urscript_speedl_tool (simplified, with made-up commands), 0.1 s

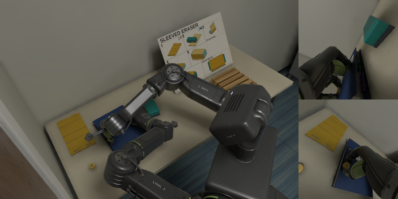R -238 904 651, 0 100 -1, -49 1 87, 20, tips 15 29 125, 24 64 125, 6 63 125, -10 42 56, -22 42 51. L -151 908 740, -69 70 19, 31 52 -80, 0, tips 12 -46 122, 21 -51 126, 4 -51 126, -12 -47 122, -28 -85 109. Base. Camera 1748, -5 72 69, 100 7 0

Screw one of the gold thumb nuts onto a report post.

right: speedl(in_tool([0.005, 0.004, 0.007, 0.00, -0.01, -2.03]), a=5)
right: rq_move(185)
right: set_thumb([-0.008, -0.012, 0.004])
right: set_index([0.002, 0.020, -0.001])
right: set_middle([0.000, 0.020, 0.001])
right: set_ring([0.000, 0.000, 0.000])
right: set_little([0.000, 0.000, 0.000])
left: speedl(in_tool([0.000, 0.000, 0.000, 0.00, 0.00, 0.00]), a=5)
left: rq_move(254)
left: set_thumb([0.000, 0.000, 0.000])
left: set_index([0.000, 0.000, 0.000])
left: set_middle([0.000, 0.000, 0.000])
left: set_ring([0.000, 0.000, 0.000])
left: set_little([0.000, 0.000, 0.000])
set_base([0.000, 0.000, 0.00])
